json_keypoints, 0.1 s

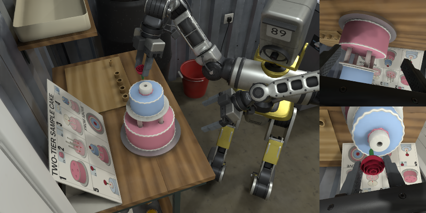R 331 -406 322, 27 -19 -94, 54 84 -1, 39. L 301 -179 156, 20 -75 -63, 96 29 -4, 110. Base. Camera 930 -42 862, -62 -32 -72, -42 91 -4
{"right": {"points": [297.9, -383.6, 434.8, 314.8, -430.7, 321.9, 346.6, -381.4, 321.3]}, "left": {"points": [277.3, -89.6, 231.5, 363.5, -160.6, 153.1, 239.3, -198.4, 158.3]}, "base": [0.0, 0.0, 0.000]}

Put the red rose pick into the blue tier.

{"right": {"points": [308.9, -371.2, 433.6, 329.5, -413.5, 320.6, 355.9, -372.5, 320.5]}, "left": {"points": [277.3, -89.7, 231.5, 363.4, -160.9, 153.1, 239.1, -198.5, 158.5]}}
